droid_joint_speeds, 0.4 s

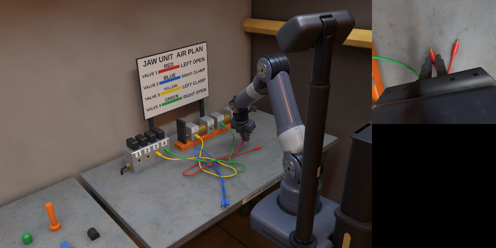R joints 16 37 91 -23 45 76, 502 -191 52, 7 -31 -95, -97 -24 0, 14. Torso joints 480. Base. Camera -505 933 868, 72 -54 -43, -63 -78 -7

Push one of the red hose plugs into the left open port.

[-0.04, -0.04, -0.06, 0.17, -0.11, -0.80, 1.00, 0.000, 0.000, 0.000, 0.000]
